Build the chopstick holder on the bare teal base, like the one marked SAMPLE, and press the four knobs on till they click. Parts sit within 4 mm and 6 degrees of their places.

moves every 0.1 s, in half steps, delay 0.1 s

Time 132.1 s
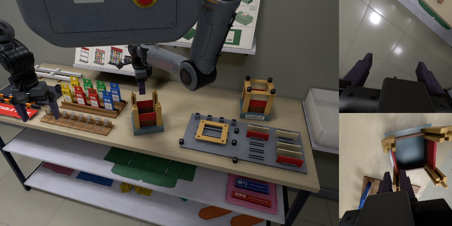C538 R468650489499600501519501402020e522591416 L388630411500600500599500512094e326522388

R578476476499508498500
R593510471499510498500
R598526470498510500500
R598528468500510500500
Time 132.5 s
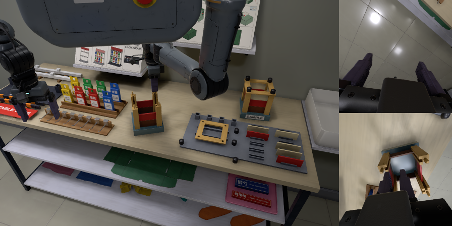C538 R487649483500600500512500401020e530593404 L388630411500600500599500512094e326522388

R595526472500510500500
R598526470500512500500
R595526472500512500500
R596526470500510498500
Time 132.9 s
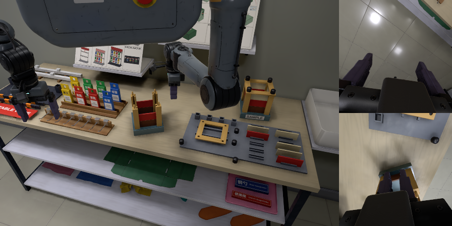C538 R508655477499600501504501400020e535592390 L388630411500600500599500512094e326522388

R595526472500510498500
R597526472500510500500
R595526472498510500500
R596526470498510500500
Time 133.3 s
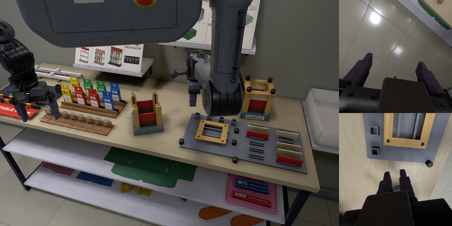C538 R530661470499600500496500400020e533590381 L388630411500600500599500512094e326522388

R595526472500512498500e487496485
R596526470500512498500e490498491
R598526470500510500500e487500501
R595524472500510500500
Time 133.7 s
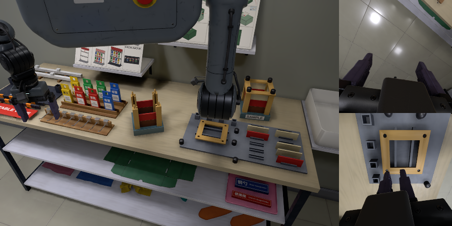C538 R551667463499600500487500401020e529590379 L388630411500600500599500512094e326522388

R595524472500510500500
R597526472500510498500
R597526472500510498500
R597524472500510500500
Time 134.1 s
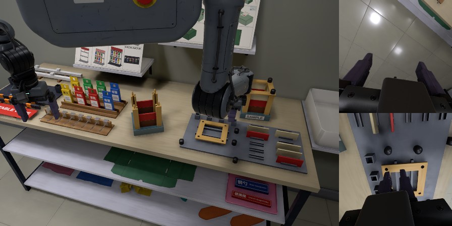C538 R573672457500600500480500402020e529591384 L388630411500600500599500512094e326522388

R595524472498512500500
R591524473499510498500
R575518477500508498500
R553512484500506500500
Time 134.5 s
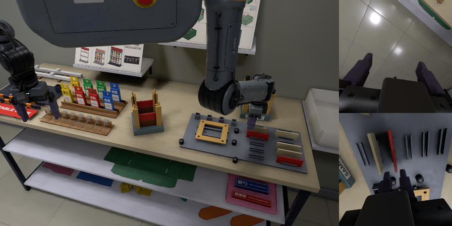C538 R592677451500600500472500404020e535592390 L389630411500600500599500512094e326522388

R526506494
R509502498
hold
hold
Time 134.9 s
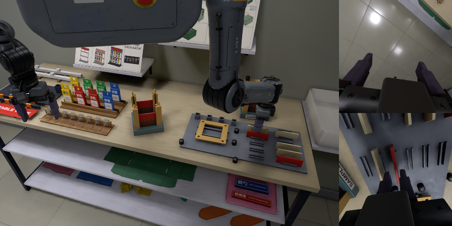C538 R595678450500600500471500404020e537592391 L388630411500600500599500512094e326522388

R498516500
R499532498
R499536498e521498497
R499530498
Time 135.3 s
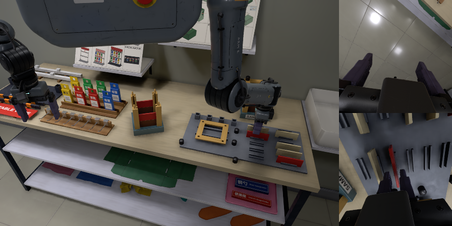C538 R595684450500600500471500404020e540592391 L388630411500600500599500512094e326522388

R500518498
hold
hold
hold
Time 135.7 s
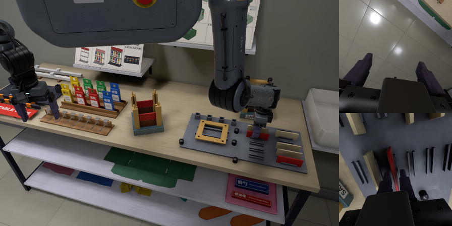C538 R595686450500600500471500404020e541592391 L388630411500600500599500512094e326522388

R500500500500500500480
hold
hold
hold
hold
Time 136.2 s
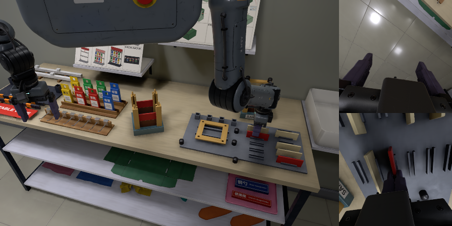C538 R595686450500600500471500404005e541592391 L388630411500600500599500512094e326522388

hold
R498496500
R498472500
R491448502500496500500
R464446506500484500500
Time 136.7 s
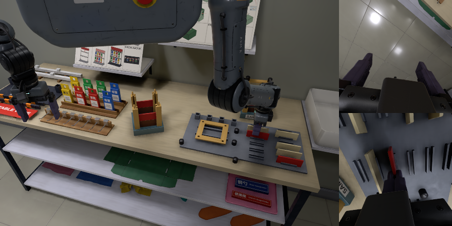C538 R595682450500600500472500404005e538592390 L388630411500600500599500512094e326522388

R434454511500472500500
R417464513500464500500
R415470512500462502500
R415474512500464502500
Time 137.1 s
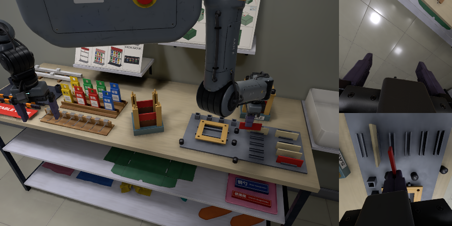C538 R580672452500600500493500400005e530591383 L388630411500600500599500512094e326522388

R414476514500464500500
R414476514500462500500
R416474515500462502500
R416474515500464502500
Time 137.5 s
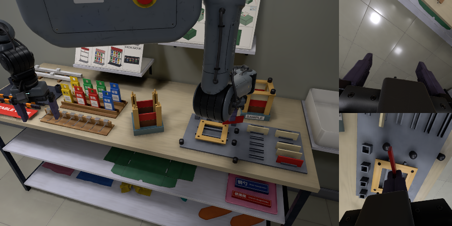C538 R561666455500600500522500402005e528589376 L388630411500600500599500512094e326522388

R414474514500464500500
R415474512500464500500
R416474515500464502500
R414474514500462502500
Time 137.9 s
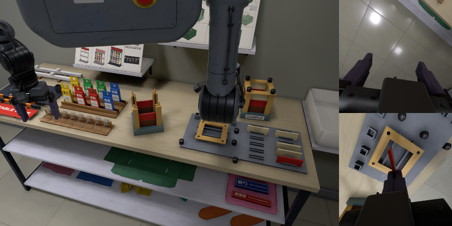C538 R543661458500600500548500412005e531588373 L388630411500600500599500512094e326522388

R414474514500462500500
R417474513500464500500
R416474515500464502500
R414474516500464502500e490510533
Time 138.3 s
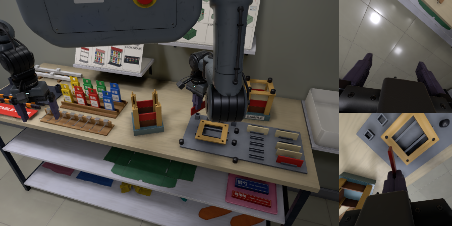C538 R524655461500600500571500429005e534589375 L388630411500600500599500512094e326522388

R414474514500464500500
R416474515500462500500
R416474515500462502500
R414474514500464502500
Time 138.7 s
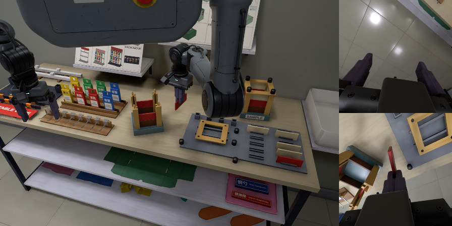C538 R503648465500600500590500456005e532591383 L388630411500600500599500512094e326522388

R415474512500464500500
R415474512500464500500
R414474514500464502500
R414474514500464502500e449500541
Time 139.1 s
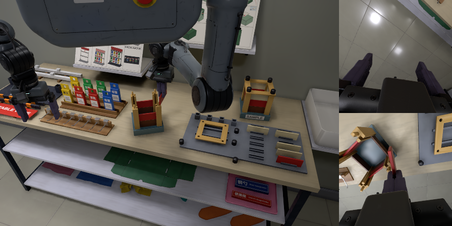C538 R484642468500600500598500482005e525592392 L388630411500600500599500512094e326522388

R416474515500464500500e448496543
R414472514500464500500e452494544
R419478513500464500500e465494543
R434502511500470500500e486496542
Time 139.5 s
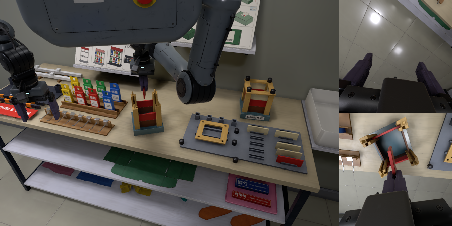C538 R467637471500600500600500507005e515591402 L388630411500600500599500512094e326522388

R453528507500480502500
R476544505500490502500
R492546500
R500528500
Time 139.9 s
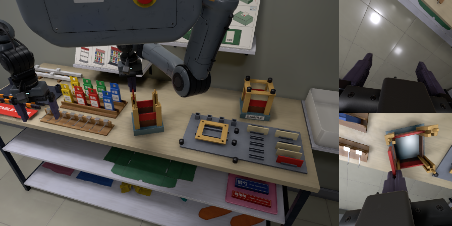C538 R458645472500600500598500520005e517591410 L388630411500600500599500512094e326522388

R502510500500500500500
hold
hold
R502516500
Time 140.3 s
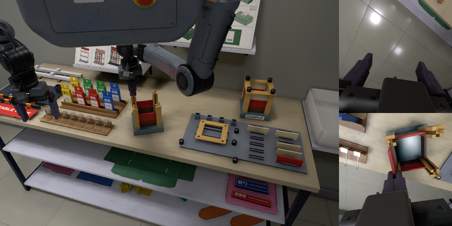C538 R458646472500600500598500520005e518591410 L388630411500600500599500512094e326522388

R501530502502500500500
R501532502
R500524500
R498512500
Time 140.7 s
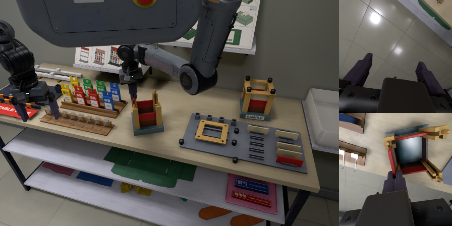C538 R459652472500600501598500520005e522591413 L388630411500600500599500512094e326522388

hold
hold
R500500500
R500504500
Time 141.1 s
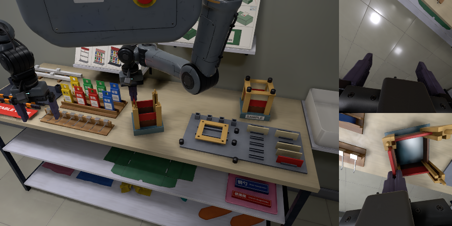C538 R458653472500600501598500520005e522591414 L388630411500600500599500512094e326522388

R500524500
R500544500
R500560500
R500566500
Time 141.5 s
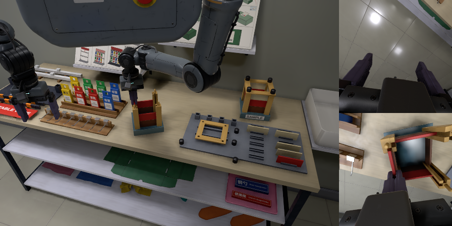C538 R458661472500600500598500520005e525591418 L388630411500600500599500512094e326522388

R502556500
R500538500
R500518500
hold
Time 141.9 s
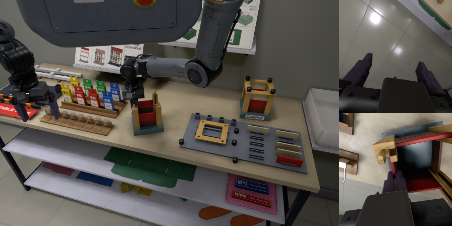C538 R458670472500600501598500520005e526590422 L388630411500600500599500512094e326522388

hold
hold
R500500500500500500512
hold
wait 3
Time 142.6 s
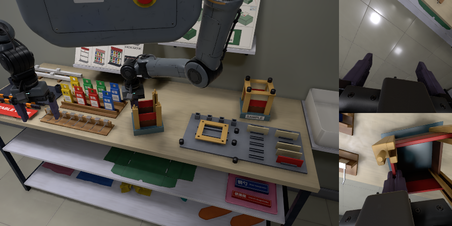C538 R458670473500600501598500520017e526590422 L388630411500600500599500512094e326522388

hold
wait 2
R500474498500500500503
R500444498
R498418500
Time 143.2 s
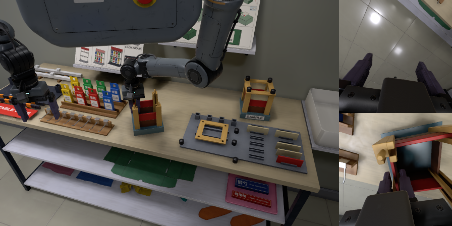C538 R458666472500600501598500520020e526590419 L388630411500600500599500512094e326522388

R502406499498502500500
R527414490498510500500
R557436479500520498500
R581474470500530498500
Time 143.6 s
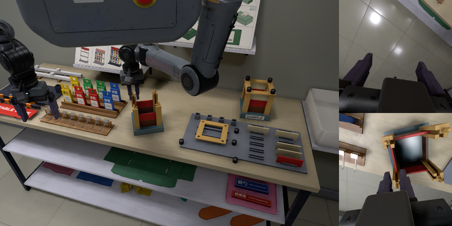C538 R462648471499600500599501515020e522592405 L388630411500600500599500512094e326522388

R592506467500534500500e542504430
R597518464500536500500
R595520463499536498500
R595520463498536500500
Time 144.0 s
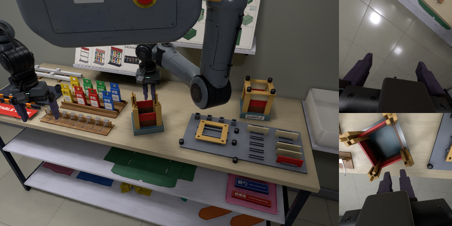C538 R482648463499600501599501489020e532592390 L388630411500600500599500512094e326522388

R595520463500536500500
R595520463500536500500
R595520465500536500500
R593518465500536500500
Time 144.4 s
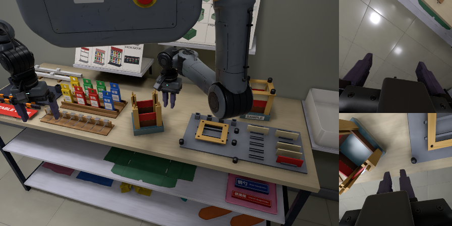C538 R504652455499600500592501462020e541588375 L388630411500600500599500512094e326522388

R595518463500534498500
R595520463500534498500
R595520465500536500500
R595518465500536500500e473482460
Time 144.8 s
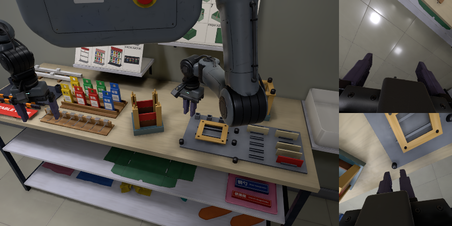C538 R525657447500600500579500439020e540583362 L388630411500600500599500512094e326522388

R593518465500536500500
R597518466500536498500
R595520465500536498500
R595520463500534500500
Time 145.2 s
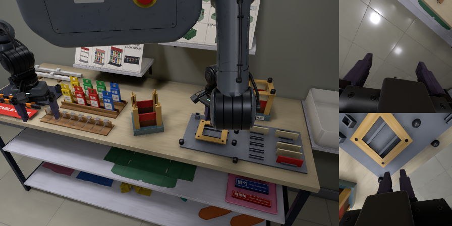C538 R546661439500600500559500419020e531581357 L388630411500600500599500512094e326522388

R595518463500534500500
R595518465498536500500e478514530
R597518464499536498500e512516528
R597518466500536498500e525516525
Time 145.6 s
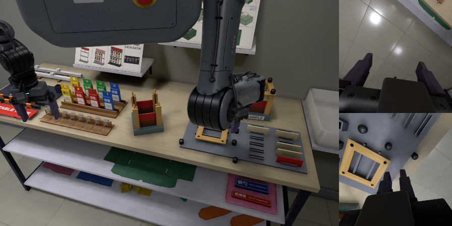C538 R569666430500600500532500405020e525584363 L388630411500600500599500512094e326522388

R597518464500536500500e525516531
R595518465500536500500
R595518465498534500500
R595518463498534500500
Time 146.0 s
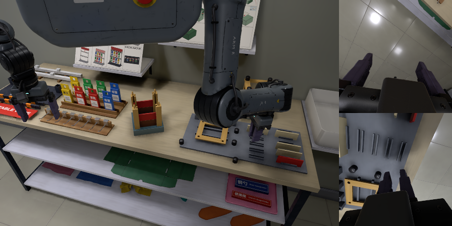C538 R588670423499600500508500400020e532587371 L388630411500600500599500512094e326522388

R595518465500536498500
R595518465500536498500
R591518464498534500500
R568522475498524500500
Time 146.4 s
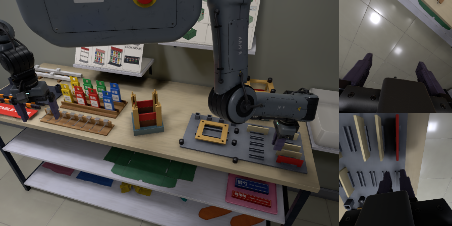C538 R609674415499600500481500402020e544588376 L388630411500600500599500512094e326522388

R541526485500514498500
R514520491500508498500
hold
R500500500
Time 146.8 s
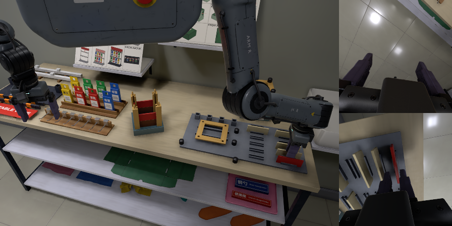C538 R617678412500600500471500404020e548588377 L388630411500600500599500512094e326522388

hold
R500502500
R498518500
R498532500
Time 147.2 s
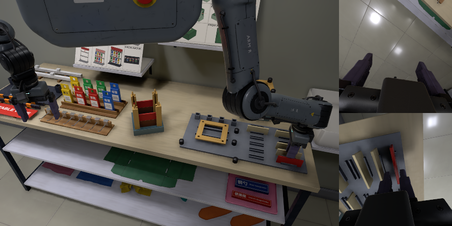C538 R617680412500600500471500404020e549587377 L388630411500600500599500512094e326522388

R498536500
R500530500500498500500
R500518500
hold
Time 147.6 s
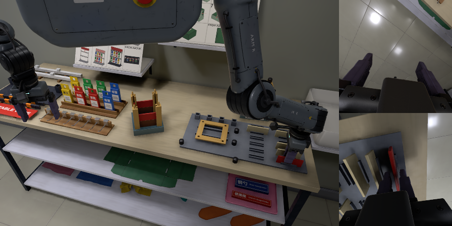C538 R616686412500600500472500404020e551587377 L388630411500600500599500512094e326522388

hold
hold
R500500500500500500480
hold
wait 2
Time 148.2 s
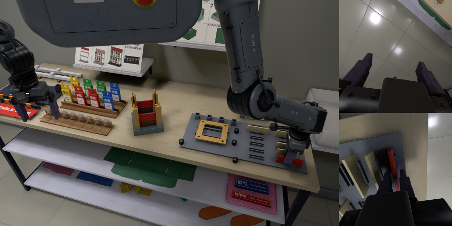C538 R616686412500600500472500404006e551587377 L388630411500600500599500512094e326522388

hold
hold
R498484501
R497458503
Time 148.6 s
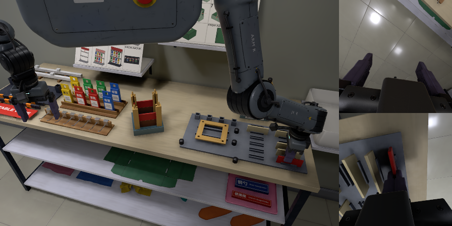C538 R616686412500600500472500404005e550587377 L388630411500600500599500512094e326522388

R479446509500492500500
R449452525500476500500
R424464535500468502500e455502483
R416474541500464502500
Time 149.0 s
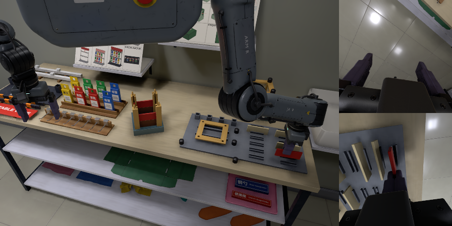C538 R609675416500600500483500401005e541588374 L388630411500600500599500512094e326522388

R418478540500462500500
R414480541500462500500
R414482541500462502500
R416480541500462502500
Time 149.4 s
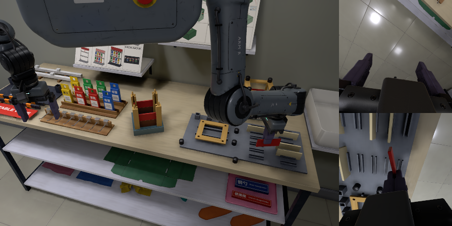C538 R590670425500600500511500401005e533587370 L388630411500600500599500512094e326522388

R418478542500462500500
R416480541500462500500
R416480539500464502500
R416480539501464502500
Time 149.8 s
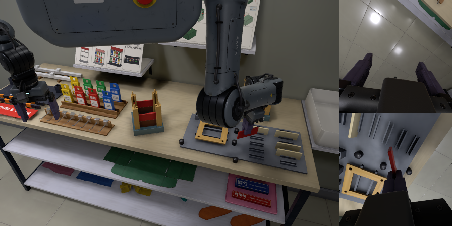C538 R572665434501600499539499408005e529585366 L388630411500600500599500512094e326522388

R416480541502462500500
R418480542500462500500
R418480542500464502500
R418480542500464502500
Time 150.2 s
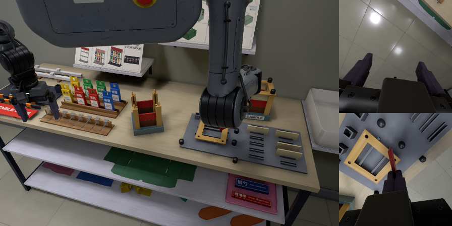C538 R551660444500600500566500425005e531585365 L388630411500600500599500512094e326522388

R416480541500462500500
R418478542500464500500
R418478540500464502500
R416480541500464502500
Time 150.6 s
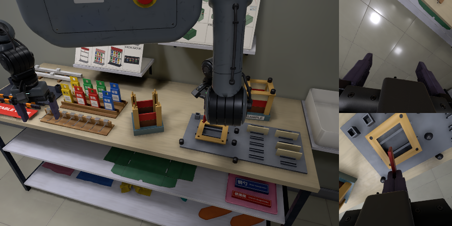C538 R535656452500600500583500444005e532587371 L388630411500600500599500512094e326522388

R416480541500464500500
R418480540500462500500e483516552
R416480539500462500500
R416478541500464502500
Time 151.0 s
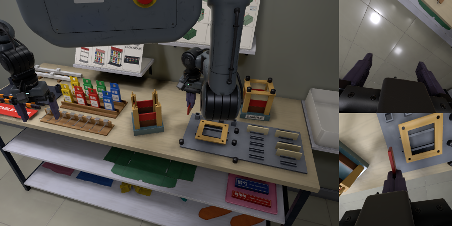C538 R517651461500600500595500470005e529590381 L388630411500600500599500512094e326522388

R416478541500464502500
R416480541500462500500
R418480542500462500500
R418478540500464502500
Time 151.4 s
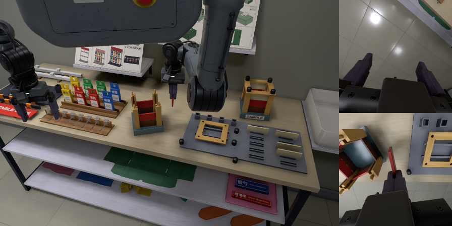C538 R498647471500600500600500498005e522592394 L388630411500600500599500512094e326522388

R428486534501470502500
R449502525502478500500
R474508514500486500500
R490504506
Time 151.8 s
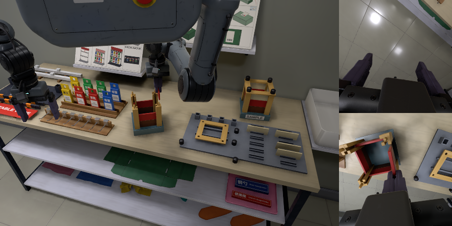C538 R484645477500600500598500519005e519592403 L388630411500600500599500512094e326522388

hold
hold
hold
R500514500
